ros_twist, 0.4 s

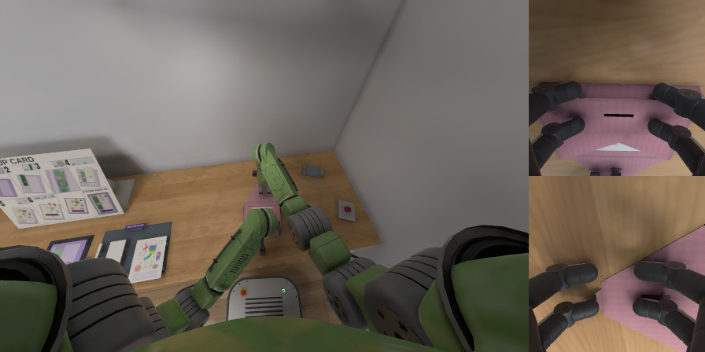R 563 -24 2, 7 0 -100, -100 2 -7, 28, tips 18 -22 130, 18 22 131, -18 22 131, -18 -25 131. L 339 -3 23, 24 -1 -97, 2 100 -1, 61, tips 19 38 139, 18 -38 139, -18 -38 139, -18 38 138. Base. Head -2 55. Camera 104 -3 744, 57 -3 -82, -4 -100 0

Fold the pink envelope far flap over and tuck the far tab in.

right_twist: {linear: {x: -0.002, y: 0.000, z: 0.000}, angular: {x: 0.00, y: 0.00, z: 0.00}}
right_gripper: {position: 0.028}
right_thumb: {thumb_x: 0.000, thumb_y: 0.000, thumb_z: 0.000}
right_index: {index_x: 0.000, index_y: 0.000, index_z: 0.000}
right_middle: {middle_x: 0.000, middle_y: 0.000, middle_z: 0.000}
right_ring: {ring_x: 0.000, ring_y: -0.017, ring_z: 0.009}
left_twist: {linear: {x: 0.000, y: 0.000, z: 0.000}, angular: {x: 0.00, y: 0.00, z: 0.00}}
left_gripper: {position: 0.061}
left_thumb: {thumb_x: 0.000, thumb_y: 0.000, thumb_z: 0.000}
left_index: {index_x: 0.000, index_y: 0.000, index_z: 0.000}
left_middle: {middle_x: 0.000, middle_y: -0.002, middle_z: -0.002}
left_ring: {ring_x: 0.000, ring_y: 0.000, ring_z: 0.000}
cmd_vel: {linear: {x: 0.000, y: 0.000}, angular: {z: 0.000}}
head: {pan: 0.00, tilt: 0.00}
